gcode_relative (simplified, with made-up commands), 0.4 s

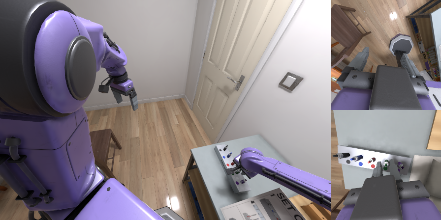R 524 -201 110, 27 -18 -95, -54 -84 0, 23. L 382 411 422, 0 0 -100, 0 -100 0, 94. Base. Camera 122 42 760, 63 37 -68, 51 -86 0

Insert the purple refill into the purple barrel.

T1 G91 G1 X0.0 Y-0.2 Z50.4
